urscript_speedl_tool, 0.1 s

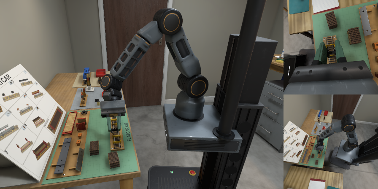R -101 409 576, 13 68 -72, -98 0 -18, 25. Base. Camera 477, 1 42 91, 100 -1 0

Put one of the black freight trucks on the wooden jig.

speedl(in_tool([-0.029, -0.008, 0.041, 0.00, 0.00, 0.00]), a=5)
rq_move(213)
set_base([0.000, 0.000, 0.00])
